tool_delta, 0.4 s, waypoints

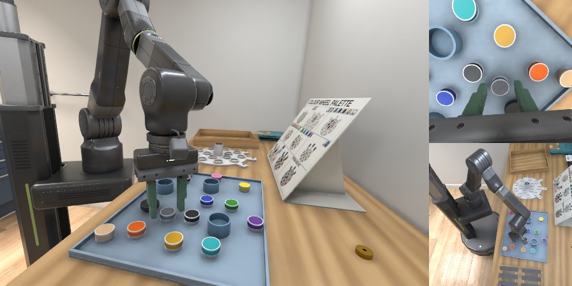R -84 217 353, 0 100 0, -87 0 -50, 45. Camera 249, 1 22 97, 100 -5 0

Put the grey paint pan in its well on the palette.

R499499506500500501460
